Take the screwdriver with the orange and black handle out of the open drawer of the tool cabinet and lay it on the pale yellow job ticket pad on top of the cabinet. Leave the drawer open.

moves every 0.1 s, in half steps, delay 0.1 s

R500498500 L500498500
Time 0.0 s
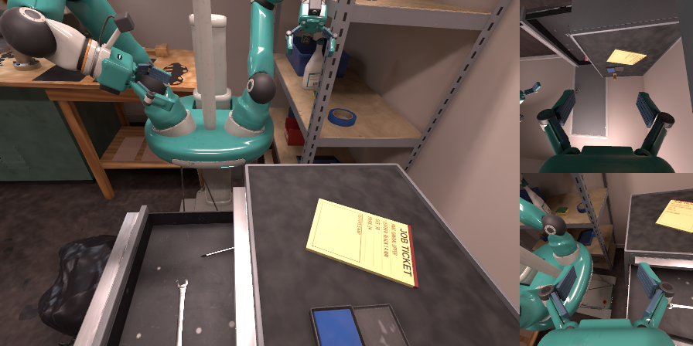C541 R453558379579551534530515406096e386514427 L534544423496563422600497492096e502527528

R497490505504500498500
R494480513509502494500
R490464522514504486500
R486450532520506480500
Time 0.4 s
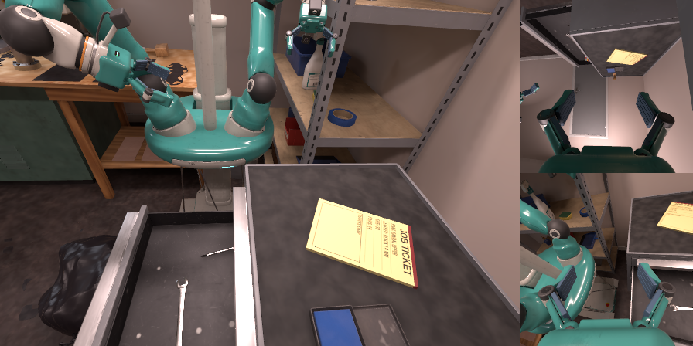C541 R452556381582546535530519406096e386513428 L534544423496563422600497492096e502527528

R483442537526506479500
R482438538527506477500
R482438538528506476500
R482438538528506476500
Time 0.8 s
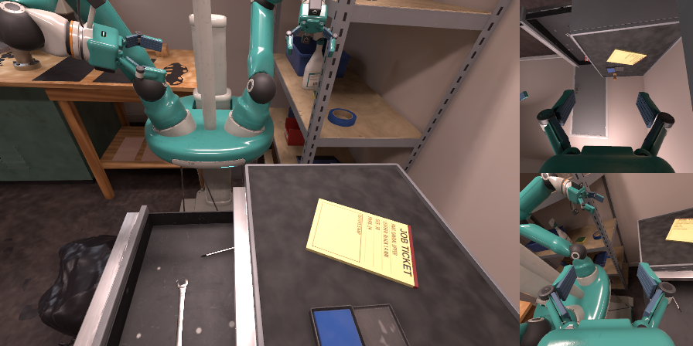C541 R448543389589525537529532410096e382512435 L534544423496563422600497492096e502527528

R481438536527506477500
R482440534527506477500
R486450529522506481500
R490464522516504487500
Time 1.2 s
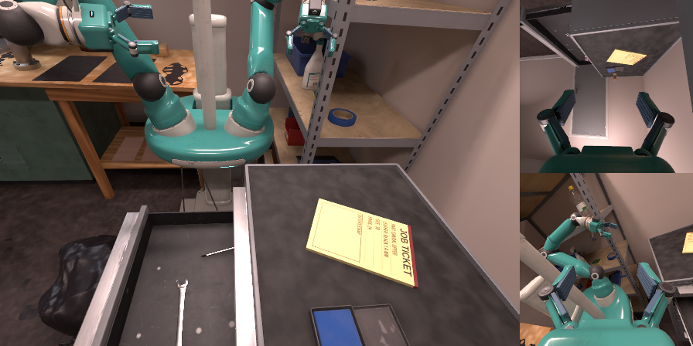C541 R444530397594501535531545416096e380510444 L534544423496563422600497492096e502527528

R494480513508502491500
R498492503503500495500
hold
hold
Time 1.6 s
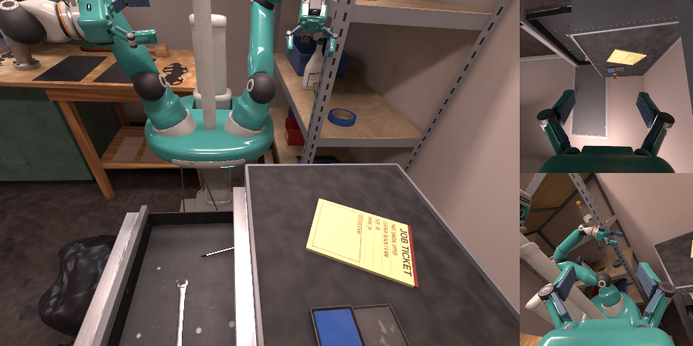C541 R443527399594494534532548418096e379510448 L534544423496563422600497492096e502527528

hold
hold
hold
R500496500
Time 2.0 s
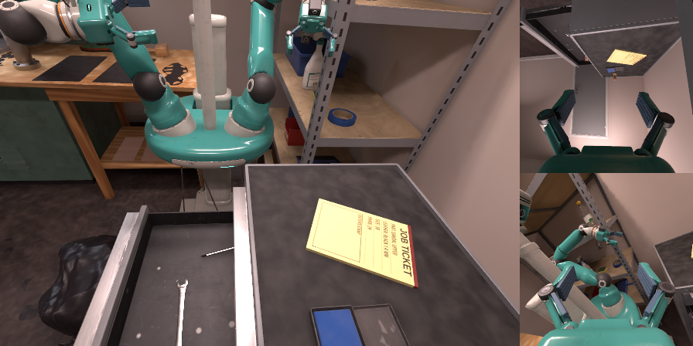C541 R443527399594494534532548418096e379510448 L534544423496563422600497492096e502527528

hold
hold
L498500499500500500492
L491514492500502500500
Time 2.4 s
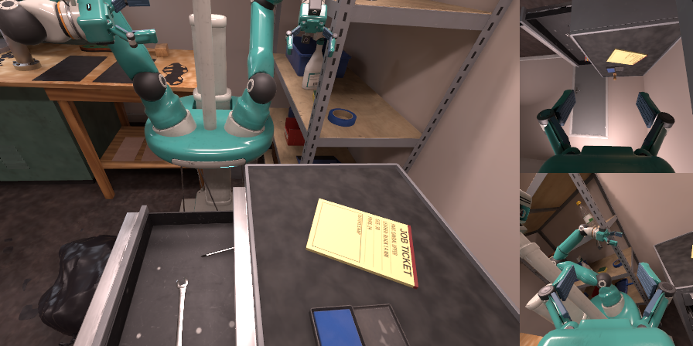C541 R443526399594494534532548418096e379510448 L534544423496563422600497492096e502527528

L482532483502506501484
L472552470505506503500
R500498500 L464568457507506507484
L466574453511502512500
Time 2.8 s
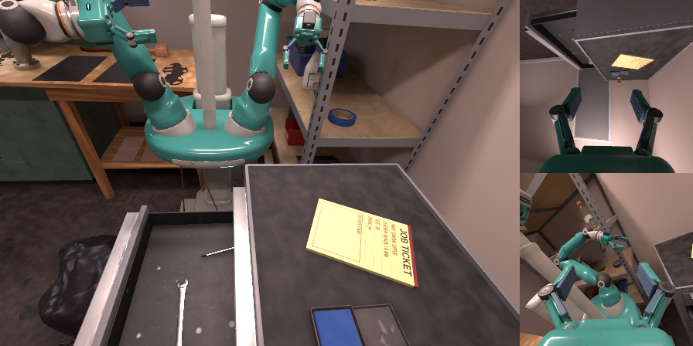C541 R442526399594494534532548418096e379510448 L529553418492564424599499488078e510529530

L472572455513496516489
L480562458514494514500
L488554463516494513495
L491548467516496508500
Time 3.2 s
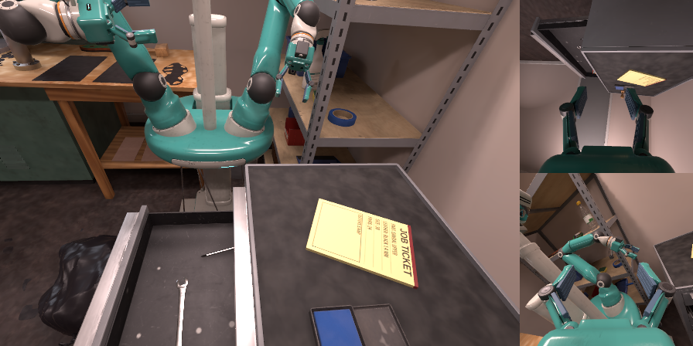C541 R443526399594494534532548418096e379510448 L524569408486571431599511491062e519522521

L492542468514500504500
L491538467513504502500
L488534468513508499500
L484530466509512497500
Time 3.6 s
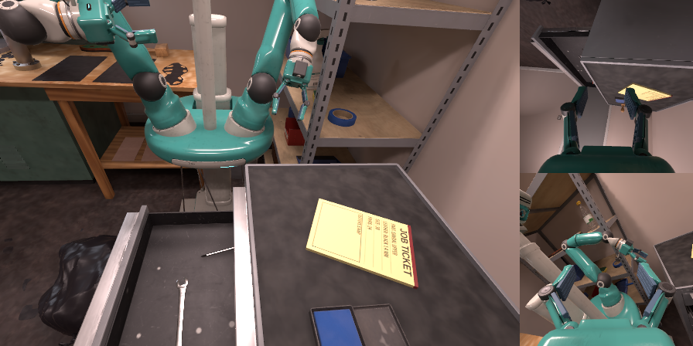C541 R443526399594494534532548418096e379510448 L522579401483578440598515491061e525515507

L482528466509514494500
L477526466508518491500
L476526465507520490500
L472524462505522489500
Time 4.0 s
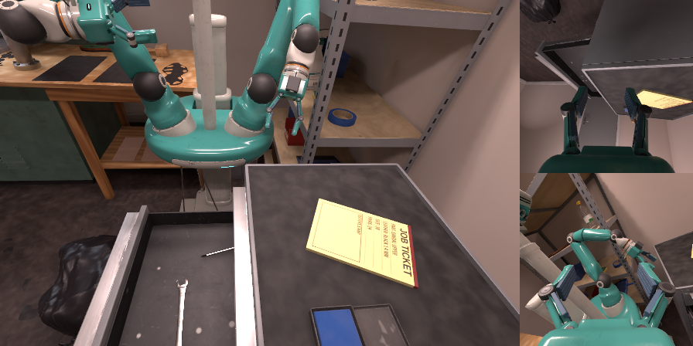C541 R443526399594494534532548418096e379510448 L518585393480583448597511480061e531511492

L468522465503526488500
L464520464504528486500
L459520463503530485500
L458520462501530484500
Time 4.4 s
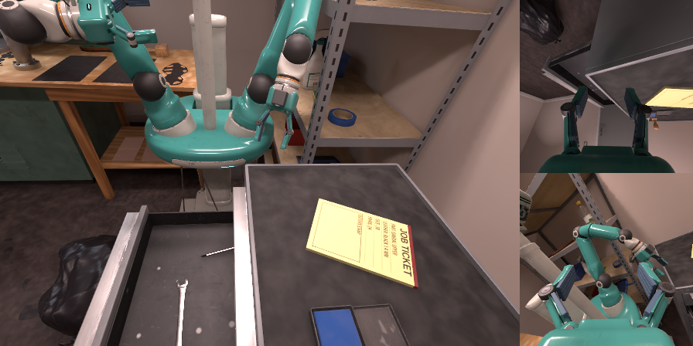C541 R443526399594494534532548418096e379510448 L510591384479587456592502461061e534509476

L457518464501532484500
L456518466502532482500
L456516468502532482500
L455514470502532482500
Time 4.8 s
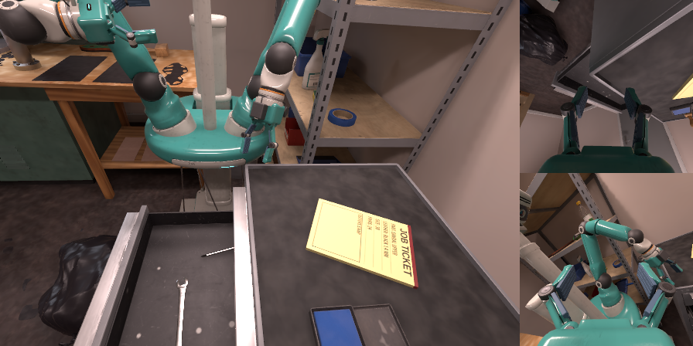C541 R443526399594494534532548418096e379510448 L501596376481591462579491440061e532509460

L457514471501532481500
L458514472501532481500
L458512472501530481500
L460512473502530479500
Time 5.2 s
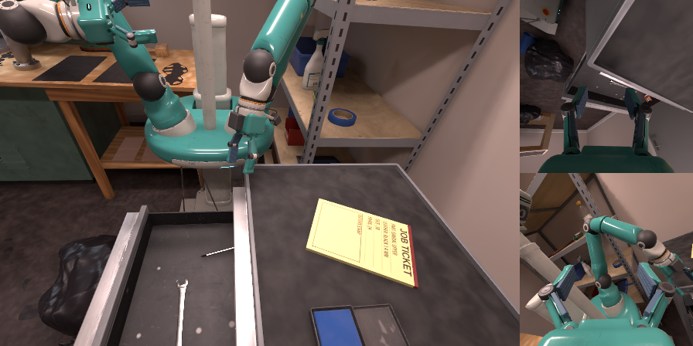C541 R443526399594494534532548418096e379510448 L491599369486594468560482422061e527510447

L463512473503530478500
L464514474504528476500
L466516472504526476500
L470520473507524476500
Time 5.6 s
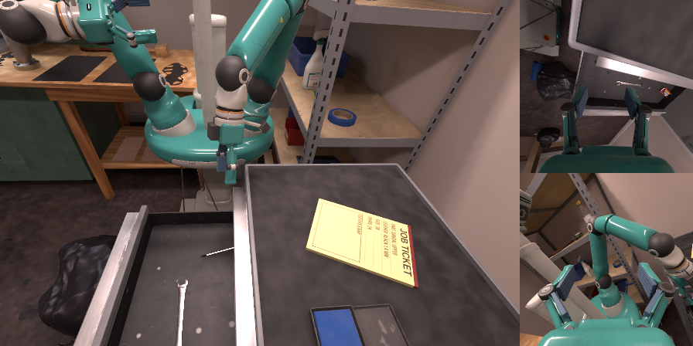C541 R443526399594494534532548418096e379510448 L483603363497596473537476410061e519513435

L476526475508520477500
L482530476508516477500
L486532478510514478500
L490534479510512478500
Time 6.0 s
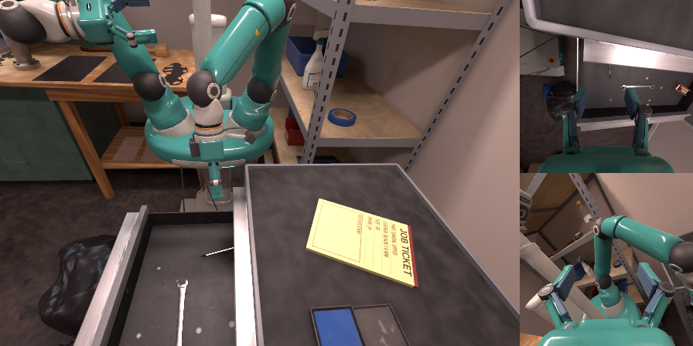C541 R443526399594494534532548418096e379510448 L478609357511597479519477404061e509518424

L494536479510508478500
L498536482512506479500
L499536483512504479500
L502538482512502479500
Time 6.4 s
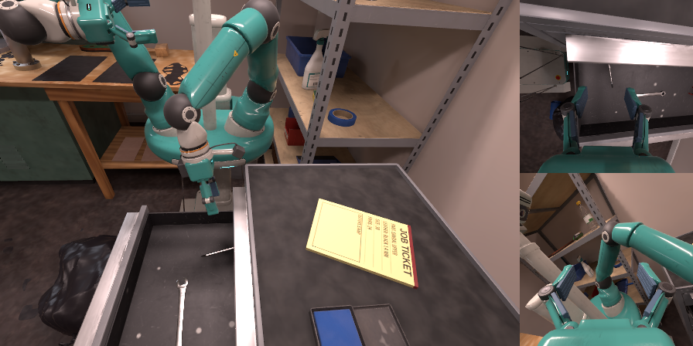C541 R443526399594494534532548418096e379510448 L477618353526596487510484402061e499526413

L506538484512500479500
L509538487510498478500
L512538486509496479500
L513538487509496479500
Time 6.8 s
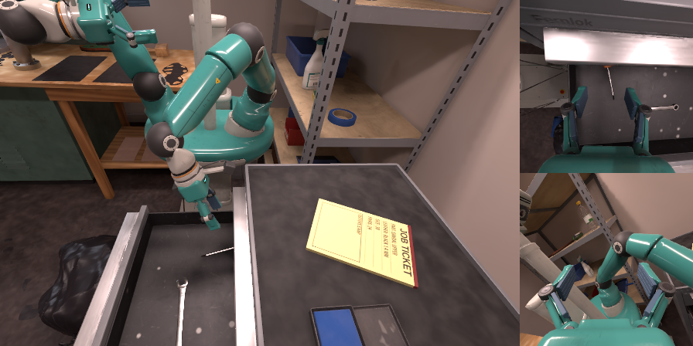C541 R443526399594494534532548418096e379510448 L478627349541591496509492401061e491538404

L516538491509496479500
L517540492509494479500
L519540493507492478500
L518538495507492478500
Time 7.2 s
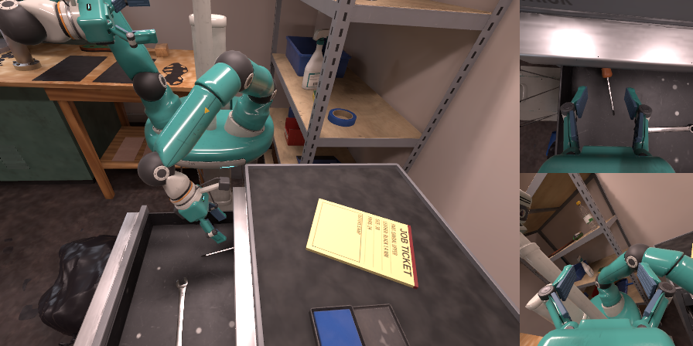C541 R443526399594494534532548418096e379510448 L482636347555583505512498401061e486551397

L517534497506492480500
L514524500504494486500
L511516502502496489500
L506506502
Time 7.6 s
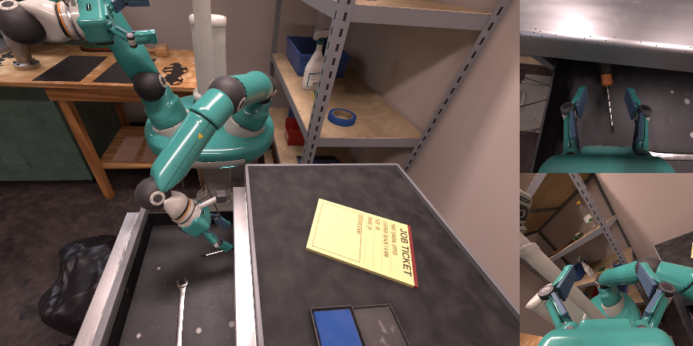C541 R443526399594494534532548418096e379510448 L485643346565575512518500402062e482564393

hold
hold
hold
hold
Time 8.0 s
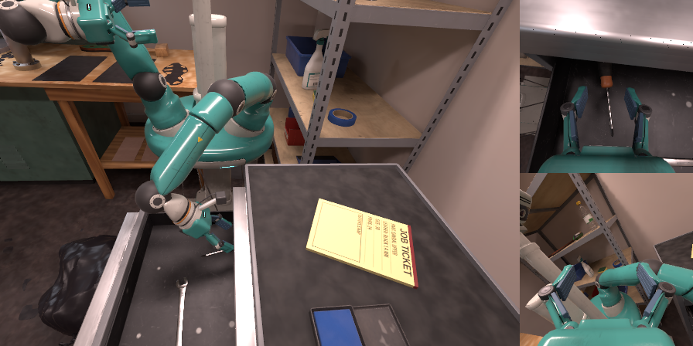C541 R443526399594494534532548418096e379510448 L486644346566574512518500402061e481566393

hold
L498496499
hold
L499496502
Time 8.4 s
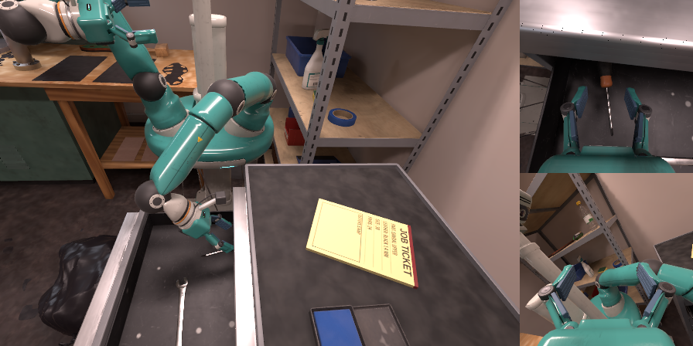C541 R443526399594494534532548418096e379510448 L486644346566574512518500402061e481566393

hold
hold
L511514502
L521530504
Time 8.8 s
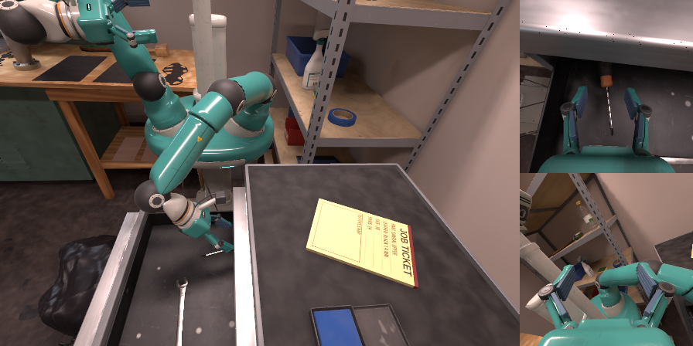C541 R443526399594494534532548418096e379510448 L486644346566574512518500402061e481566393

L524538507
L523534506
L518528505
L515522503
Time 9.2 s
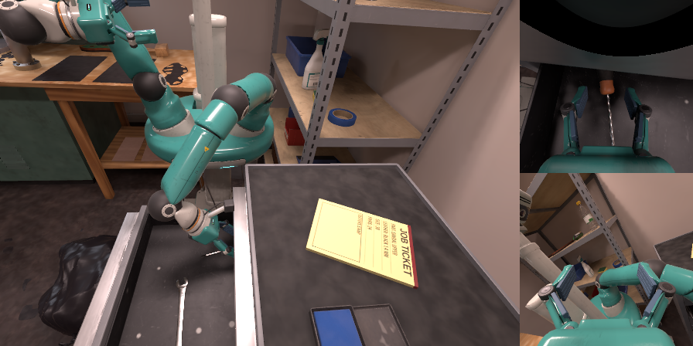C541 R443526399594494534532548418096e379510448 L491652347566574512518500402062e484568391

hold
L502500501
hold
L499498502500500500460
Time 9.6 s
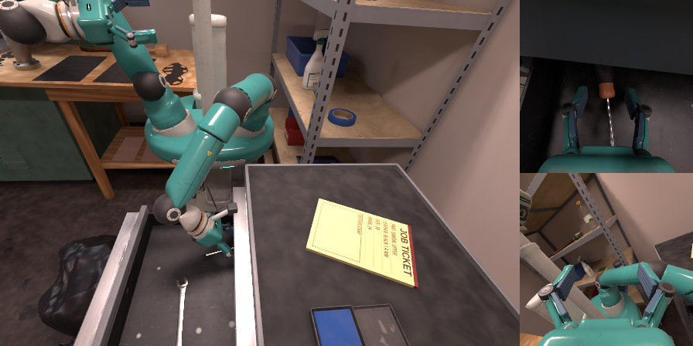C541 R443526399594494534532548418096e379510448 L492655347566574512518500402061e485570391

L500498500500500500460
L500498500500500500460
L499496502500500500460
L501496503500500500460
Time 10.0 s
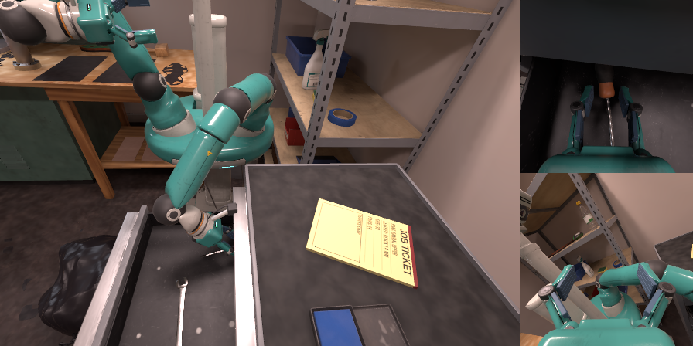C541 R443526399594494534532548418096e379510448 L492655347566574512518500402036e485570390

L502498501500500500471
L500498500
hold
hold
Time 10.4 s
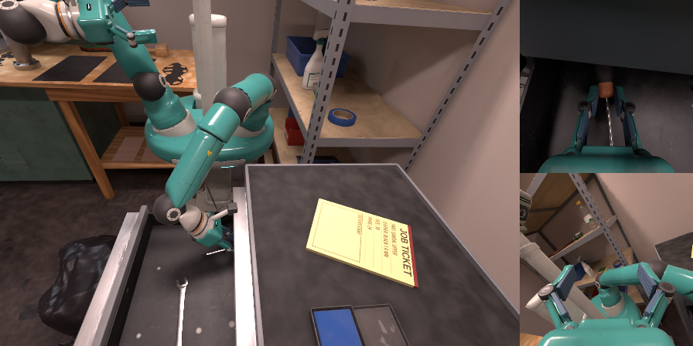C541 R443526399594494534532548418096e379510448 L492655348566574512518500402026e485570391

hold
hold
hold
L492490497501506503500
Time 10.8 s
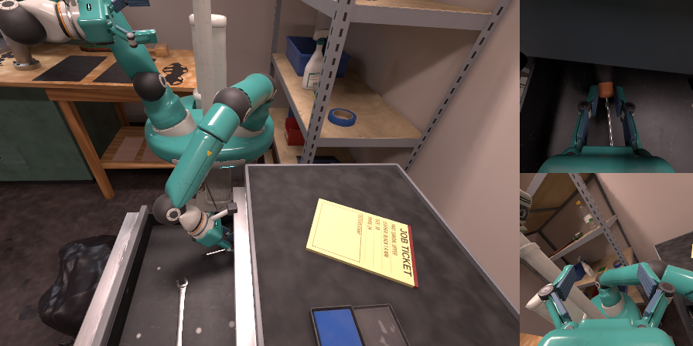C541 R443526399594494534532548418096e379510448 L492655348566574512518500402026e485570391

L483482496502514504500
L476474493504520505500
L471470490507526507500
L467470488509530508500
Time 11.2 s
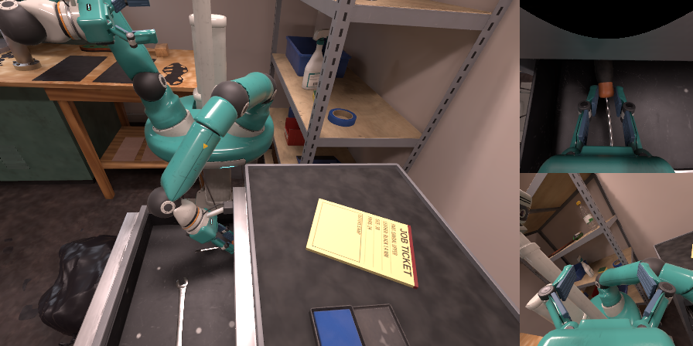C541 R443526399594494534532548418096e379510448 L488651346565576506506503400026e484566392

L468476486508532510500
L473480487507532512500
L474484488507534512500
L477486487508534510500
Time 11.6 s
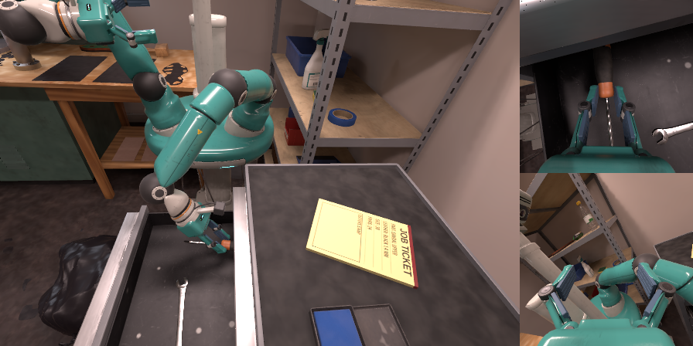C541 R443526399594494534532548418096e379510448 L482646343558581495481508402026e482560394

L478484486508534510500
L477482484505534511500
L477478484503534509500
L477472484503534507500
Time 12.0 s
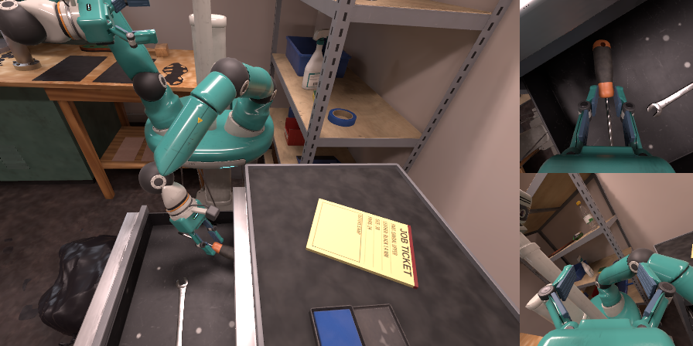C541 R443526399594494534532548418096e379510448 L477644339549586485455511411026e483554396

L477462484502536504500
L478452483501536503500
L479440481500536500500
L481424478498534499500
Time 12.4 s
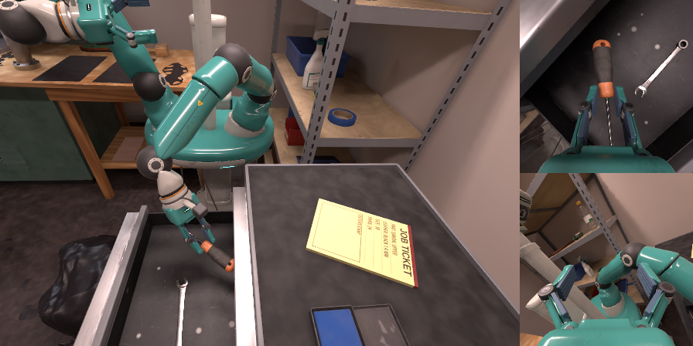C541 R443526399594494534532548418096e379510448 L472635335541587473432510427026e485548399

L488410478495532497500
L501400481494528494500
L514396483493524493500
L533402483490516493500
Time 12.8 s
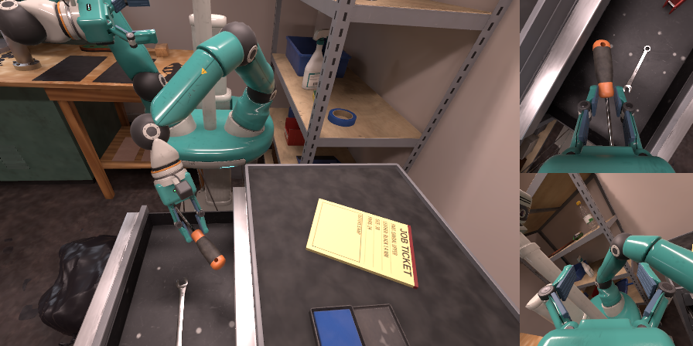C541 R443526399594494534532548418096e379510448 L470615331536585462417511445026e487538405

L552410487490508493500
L572424490491500496500
L584440493491494499500
L594456495491490499500
